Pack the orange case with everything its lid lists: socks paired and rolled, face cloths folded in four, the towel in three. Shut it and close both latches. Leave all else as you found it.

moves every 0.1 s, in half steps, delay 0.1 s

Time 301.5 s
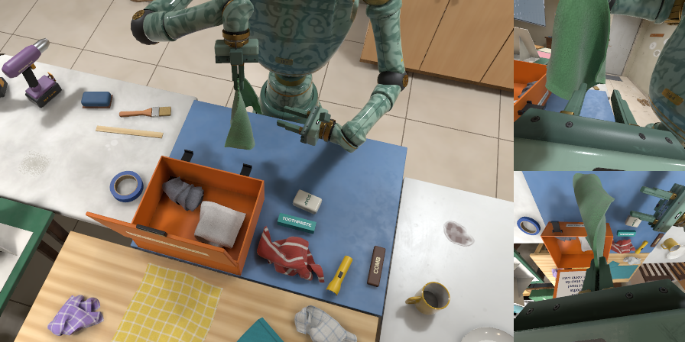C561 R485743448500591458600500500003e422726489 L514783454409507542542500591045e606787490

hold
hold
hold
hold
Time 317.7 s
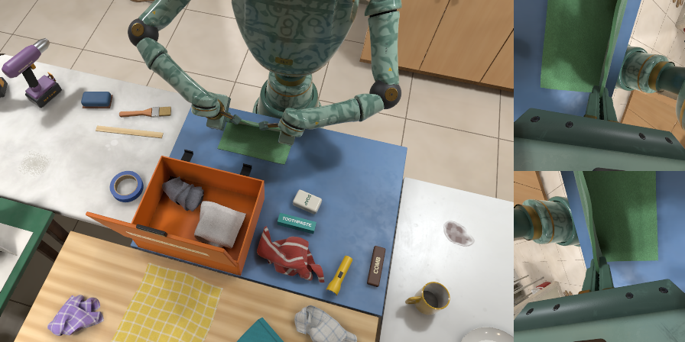C561 R472825480528589536477542413003e410752511 L520825467494589545524458588003e592770464

hold
hold
hold
hold
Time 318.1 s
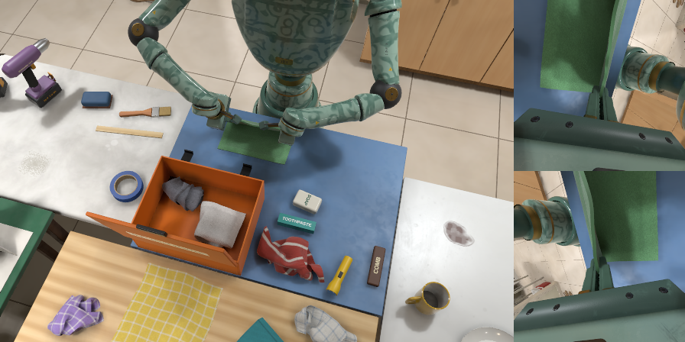C561 R472825480528589535476542412003e410752511 L520825467494589545524458588003e593771464

hold
hold
R497506494504500499500 L499504493504500499500
R495510488509500497500 L496510487509500497500
R495512486509500497500 L495514483510500496500
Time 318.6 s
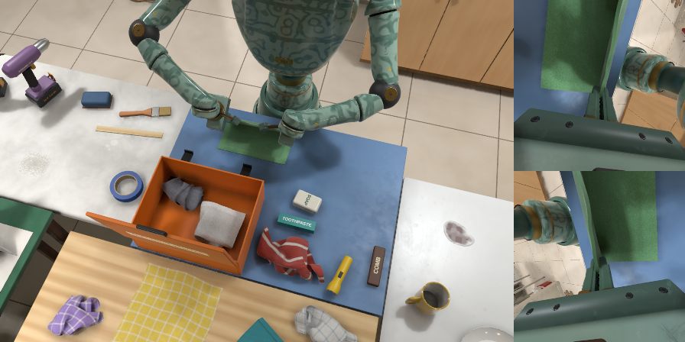C561 R472826479528588537477544413003e411752510 L520826466494588547523456587003e592771464

R495512486509500497500 L496512484509500497500
R496512487510500499500 L496512484507500496500
R496512487510500499500 L496512484507500496500
R495512486509500497500 L496512484509500497500
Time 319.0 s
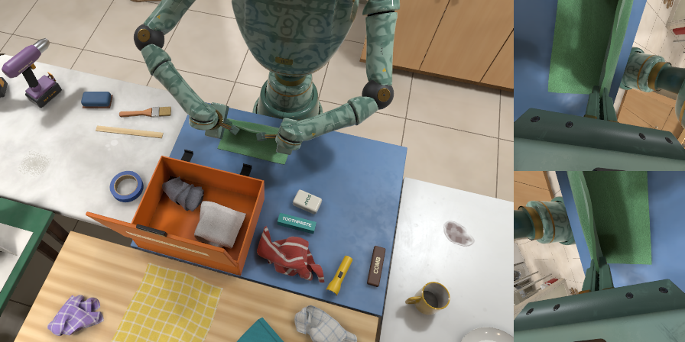C561 R471828476530585544478551417003e414754507 L518829462496585552522450583003e587770463

R495514486507500499500 L496512484509500497500
R495514486507500499500 L495514483507500499500
R496516484507498499500 L495516483507500499500
R495516483507500499500 L496516484506500497500
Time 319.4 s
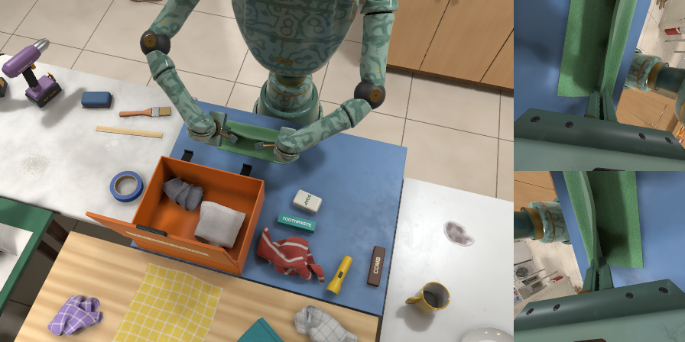C561 R470832472531582549478556420003e419756503 L517832458497581558522444580003e581770462

R495516483507500499500 L495516483506500497500
R495516483507500499500 L495518480507500499500
R496516484507500499500 L496516481506500497500
R497510491 L497510491503500497500
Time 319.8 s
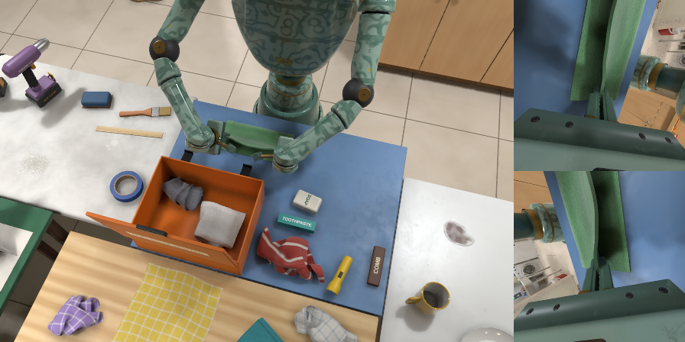C561 R469836468532578553479561423003e426759499 L516836454498578562521439577003e572769463

hold
R499498501500500500500 L501498501
hold
R500500500
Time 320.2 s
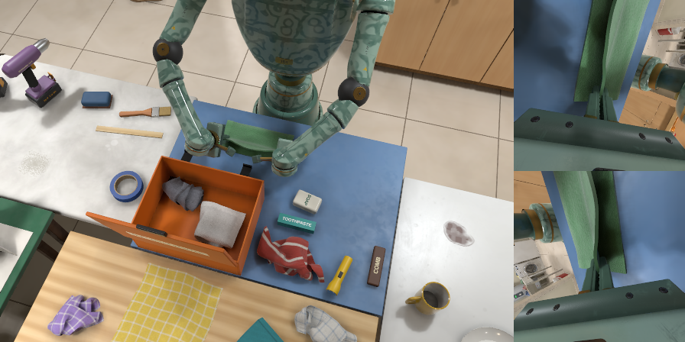C561 R469836468533578554480561424003e429759498 L516837454499578563520439576003e568768463

hold
R500498503500500500511 L501500501500500500511
L501498501
R500494497499500501504 L499494499499500501504
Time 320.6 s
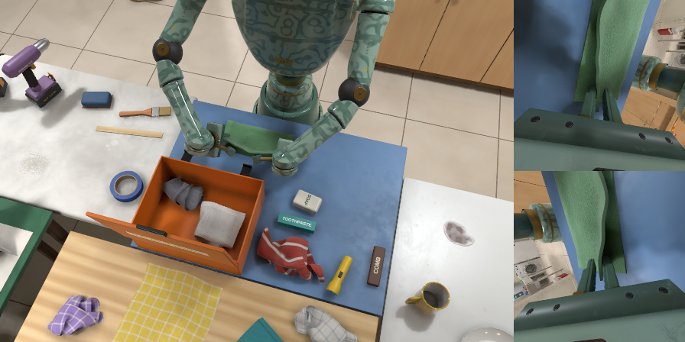C561 R468836468533578554480561424014e428759498 L516837454499578563520439577014e569768463

R499488490494500503500 L497488491494500503500
R498484489490500501504 L498482489491500503504
R498482489489500502500 L498480489489500502500
R498480489487500504503 L498480489489500502503
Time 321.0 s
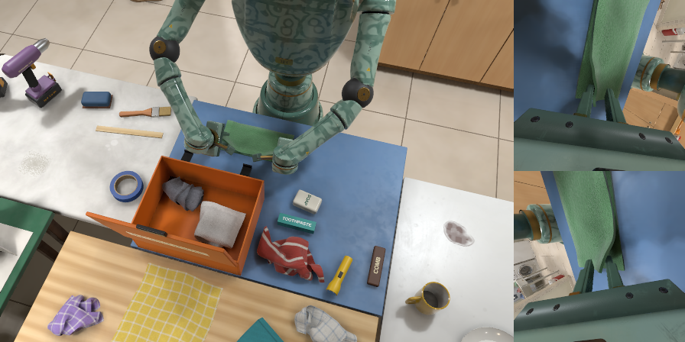C561 R468834466532581550479557421022e426758498 L516834452497581559521443579022e571768462

R498478489487500504500 L496480490487500504500
R497478491486500505500 L497478491484500504500
R497478491484500504500 L499478493484500504500
R497478491484500504505 L497478491484500504505
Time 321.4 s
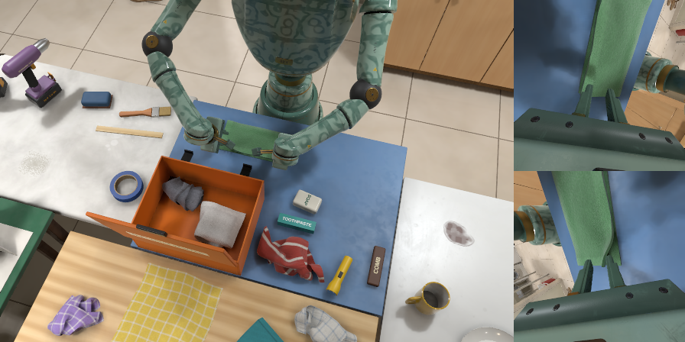C561 R467829463528587541477547415025e421754500 L515829449495587549522453585025e577767460

R497478491484500504500 L497476491484500504500
R497472497483500505505 L500472494481500506505
R497462506476498509500 L506462503474502505500
R498454513473498512505 L510454510470502503505
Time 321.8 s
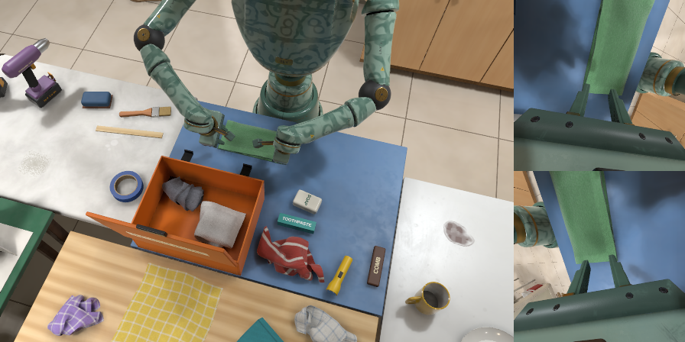C561 R467824462525593528475534409035e416751503 L515824448492593536524466591035e583766459

R497450517473500512500 L511452512470500503500
R498460513476500509500 L510460510476500503500
R500480506
L501496501
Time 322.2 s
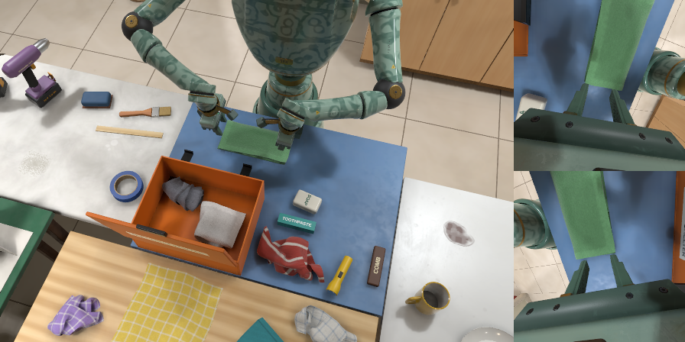C561 R466814465517598509474513404040e407745509 L517814450490598517525486596040e592763458

hold
hold
R504506504499514501500 L507492496497492503500
R507512507497530503503 L516488491494482503500e527504505
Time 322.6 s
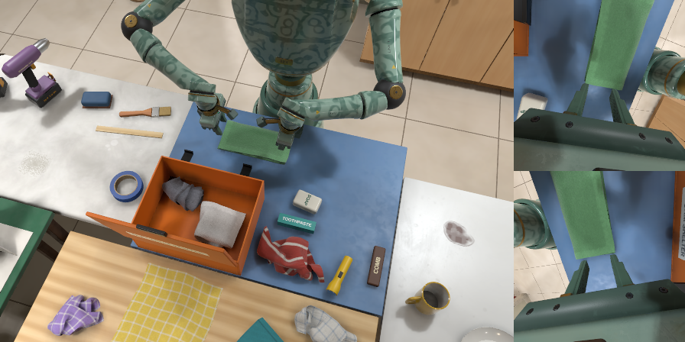C561 R466814464517598509473514405040e407745510 L517814450490598517524486596040e593763458

R508514509496534504500 L520486489494476503500
R508514509496536504500 L520486489496476504503
R508514509496536504500 L519486488496478504500
R508514509497534503500 L519486488496478504500
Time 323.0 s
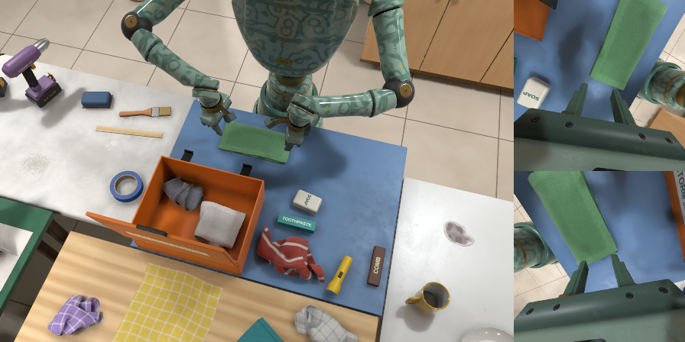C561 R468818466516599501448510415043e406747512 L521811447484598510507491599043e599763459

R507514510497534503500 L519486488494478503500
R505514509496536504503 L520486489494478503500
R505514509496534504500 L520486489496478504500
R505514509496534504503 L520486489496478504500
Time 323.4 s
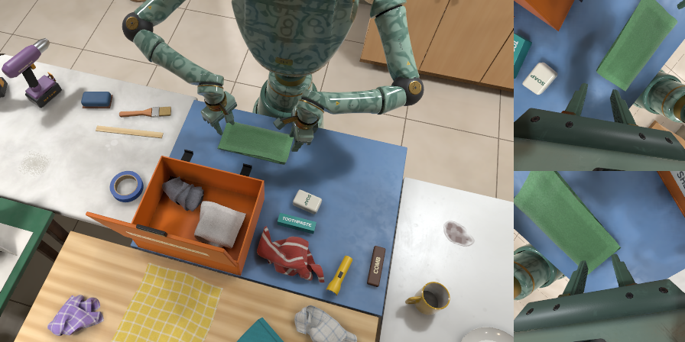C561 R469821468513599495427506432046e406749513 L525808444481598503490495599043e606761459

R508514509496536504500 L520486487496478504500
R507514507496536504500 L520486487494478503503
R505514509497534503500 L520486489494476503500
R505514509497534503500 L522486488496476504500
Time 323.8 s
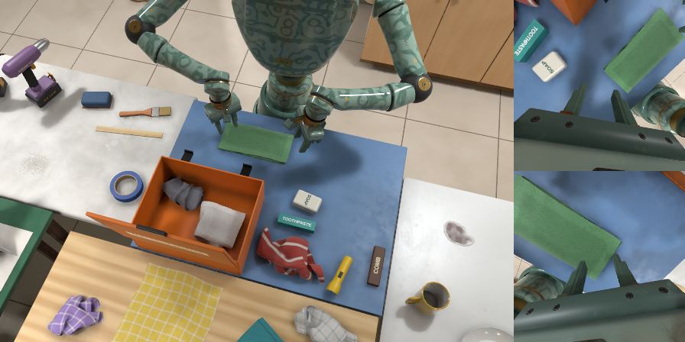C561 R471824470508599489411502454047e407752514 L530805441478597495473499596046e611760461

R504514507500534503500 L520486487496476504500
R504516507501534501500 L523486484496474504500
R503516506501532501500 L525486485497474506500
R503516506501532501500 L525484485497474506500
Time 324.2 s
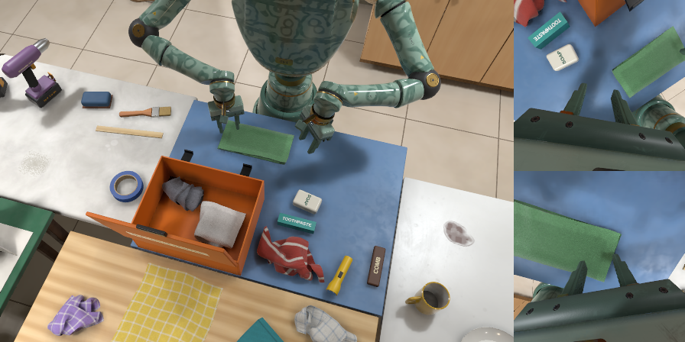C561 R471828471503599487402500479047e409755514 L535802438476596488455500589046e617758462

R503516506503532500500 L525486485497474503500
R503516506501532499500 L525486485497474503500
R503516506500534500500 L523486484497472506500
R505516506501534501500 L525486485497472506500
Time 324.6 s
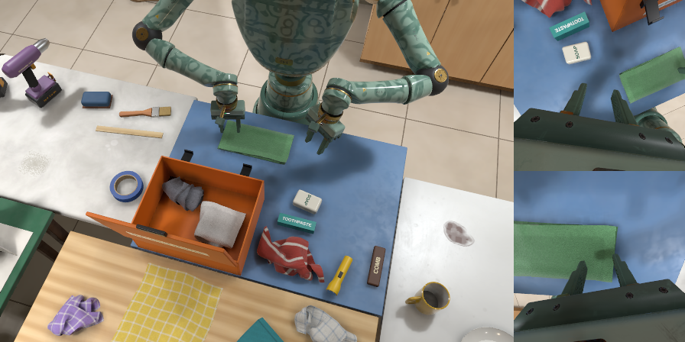C561 R472832472500599488400501504047e411758514 L540799435477595481437501578046e622756464

R505514506503532500500 L525484485496474504500
R503516506503530500500 L525486485496474504500
R500518503500518500500 L520488487497478503500
R501518501e504504499 L516492488497484503500
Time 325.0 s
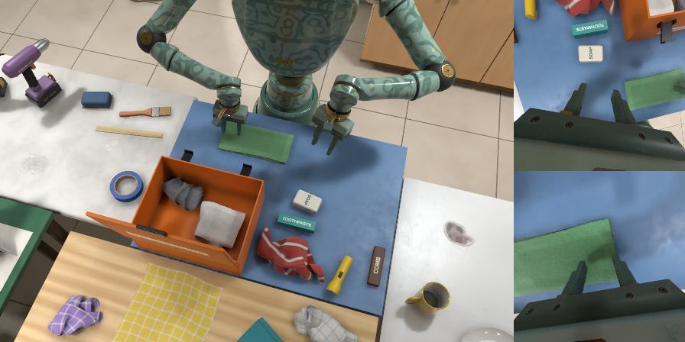C561 R473836473497599490404500528047e414761514 L546796431478594473423500564046e627754466

R501518501 L515494489497484503500
R500516500 L516494491497486503500
R499510501 L509496495499492501500
R499504501
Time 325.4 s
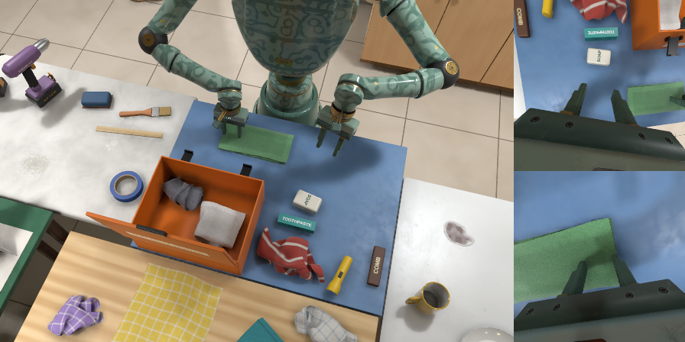C561 R473839473497599490404500528047e415762514 L549795429479593469416500555046e629752467

L500500500
hold
R500504503500500500490
R499504501500500500490
hold
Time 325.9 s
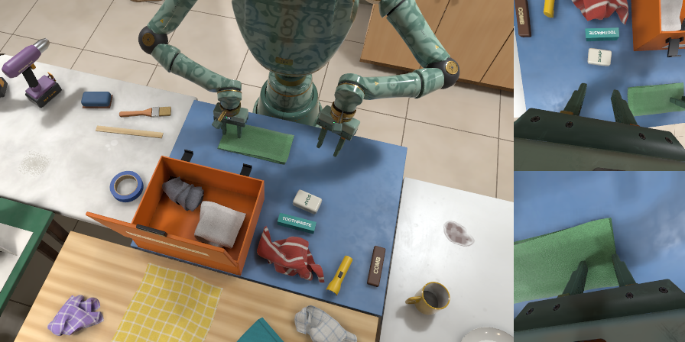C561 R473839473497599490404500528038e415763514 L549795429479593469416500554046e629752467

R499502501
R499502501501500501491
hold
hold
R499504501500500500503
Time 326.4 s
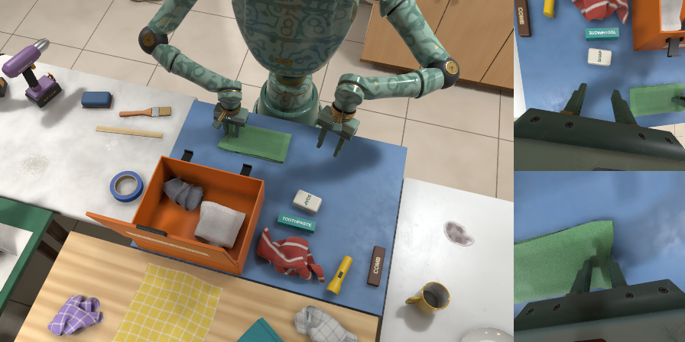C561 R473839473497599490404500529029e415763514 L549795429479593469416500554046e629752467

R500504500500500500492
R499502501500500500490
hold
R499504501
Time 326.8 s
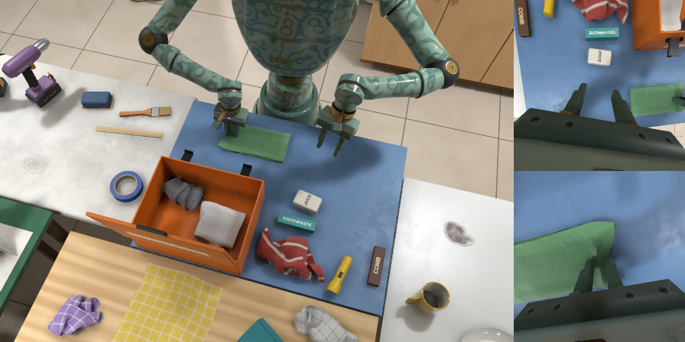C561 R473839473497599490404500529022e415763514 L549795429479593469416500554046e629752467

R499504501500498500490
R499504501500498500490
R499504501500500500494
R499504501501500501503
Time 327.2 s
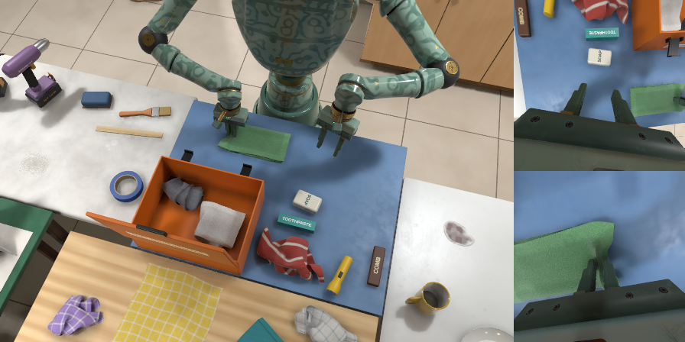C561 R473839473498599490404501528015e415763514 L549795429479593469416500554046e629752467

hold
hold
R499504501500500500492
hold
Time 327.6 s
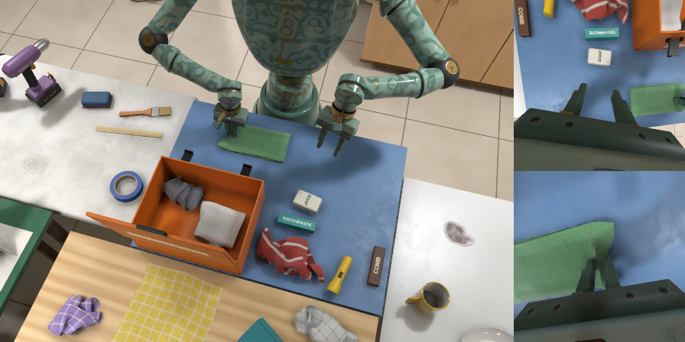C561 R473839473497599490404500528016e415763513 L549795429479593469416500554046e629752467

hold
hold
R499504501500500500495
hold
hold
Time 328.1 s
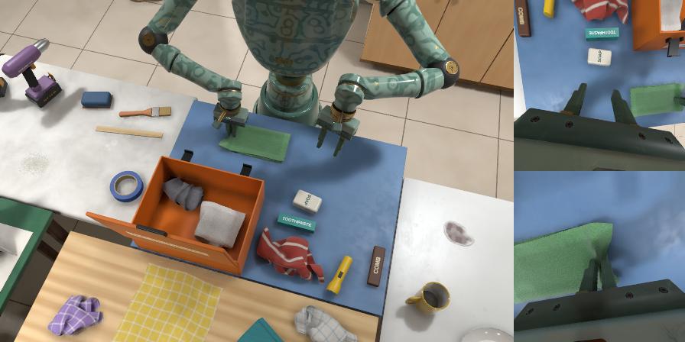C561 R473839473497599490404500528009e415763514 L549795429479593469416500554046e629752467

hold
R501494501
R503484500
R504478499
R504476499
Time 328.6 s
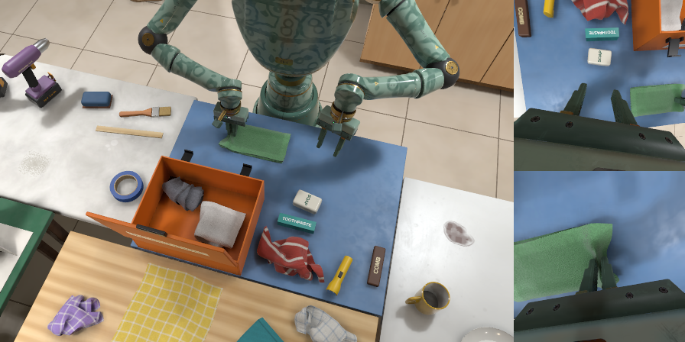C561 R473838473497599490404500528009e415762513 L549795429479593469416500554046e629752467

R503476500
R504476499
R509474497
R511470498
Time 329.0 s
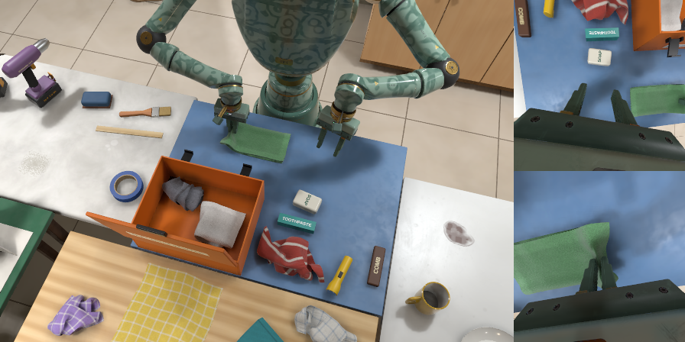C561 R474832473497599490404500528009e414760512 L549795429479593469416500554046e629752467

R513468496
R514470498
R514468498
R513468496
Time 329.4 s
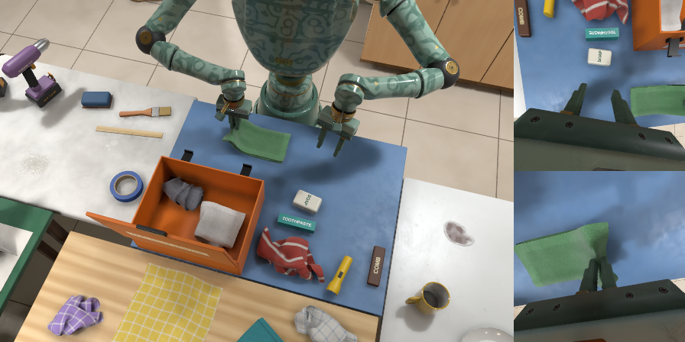C561 R477826472497599490404500528009e415758509 L549795429479593469416500554046e629752467

R513470496
R511472498
R507482499
hold
